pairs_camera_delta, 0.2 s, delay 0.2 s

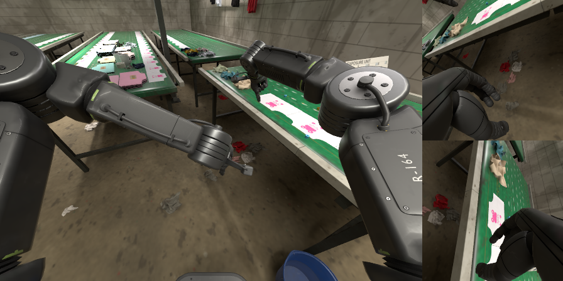R 205 -189 610, 37 73 57, 18 -66 73, 20, tips 12 16 104, 12 62 105, 5 37 62, -8 34 56, -18 33 50. L 43 86 450, 0 74 67, -34 63 -70, 29, tips 12 -18 104, 20 -61 105, 6 -60 105, -8 -33 55, -18 -33 50. Base. Head 0 42. Camera 471, 0 -74 -67

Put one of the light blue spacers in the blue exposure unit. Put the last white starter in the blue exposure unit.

R: position x=+0 y=+0 z=+0 grip=+1 thumb thumb_x=+0 thumb_y=+0 thumb_z=+0 index index_x=+0 index_y=+0 index_z=+0 middle middle_x=+0 middle_y=+0 middle_z=+1 ring ring_x=+1 ring_y=+0 ring_z=+0 little little_x=+0 little_y=+0 little_z=+0 | L: position x=+0 y=+0 z=+0 grip=-1 thumb thumb_x=+0 thumb_y=+1 thumb_z=+0 index index_x=+0 index_y=+0 index_z=+0 middle middle_x=+0 middle_y=+0 middle_z=+0 ring ring_x=+0 ring_y=+0 ring_z=-1 little little_x=+0 little_y=+0 little_z=+0 | base forward=+52 left=+8 turn_left=-2.8 | head pan=-0.1 tilt=+0.0
